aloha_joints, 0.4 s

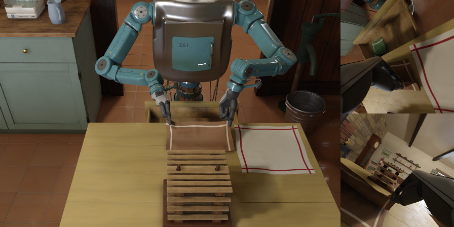R joints 41 37 -52 118 -18 -53 76, 588 -113 881, 62 26 -74, 77 -1 64, 0, tips 15 40 125, 16 53 126, 7 45 63. L joints 74 31 -60 96 65 -81 -101, 597 124 881, 76 0 -64, 55 52 65, 0, tips 13 -40 125, 17 -51 126, 7 -45 63. Torso joints 229. Base. Camera 1661 -116 1779, -78 0 -62, 0 100 0
[1.292, 0.544, -1.052, 1.683, 1.128, -1.419, -1.764, 0.00, 0.013, -0.040, 0.125, 0.017, -0.051, 0.126, 0.007, -0.045, 0.063, 0.713, 0.648, -0.915, 2.051, -0.306, -0.926, 1.326, 0.00, 0.015, 0.040, 0.125, 0.016, 0.053, 0.126, 0.007, 0.045, 0.063, 0.229, 0.000, 0.000, 0.000]

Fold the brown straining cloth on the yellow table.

[1.230, 0.574, -1.071, 1.741, 1.087, -1.381, -1.737, 0.00, 0.017, -0.062, 0.117, 0.020, -0.032, 0.117, 0.007, -0.045, 0.063, 0.635, 0.650, -0.934, 2.056, -0.417, -0.906, 1.377, 0.00, 0.017, 0.061, 0.116, 0.020, 0.032, 0.117, 0.007, 0.045, 0.063, 0.229, 0.000, 0.000, 0.000]
